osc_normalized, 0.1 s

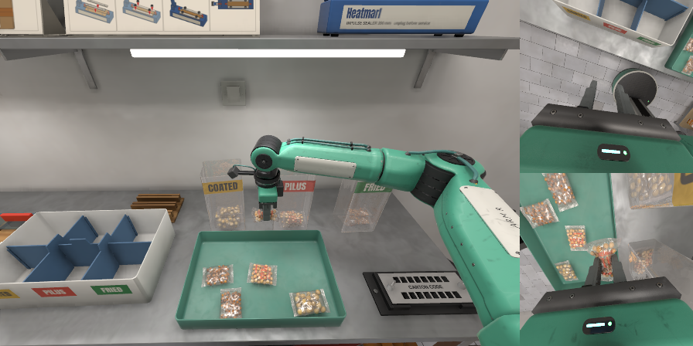R 587 -99 976, 1 -1 -100, 99 -11 1, 20. L 329 471 1125, 15 0 -99, 2 -100 0, 36. Base. Head -9 34. Camera 141 -12 1436, 81 -12 -57, -15 -99 0

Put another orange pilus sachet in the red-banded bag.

[0.023, -0.022, 0.142, 0.001, -0.001, -0.007, 0.65, 0.000, 0.000, 0.000, 0.000, 0.000, 0.000, 0.35, 0.000, 0.000, 0.000, 0.000, 0.000]
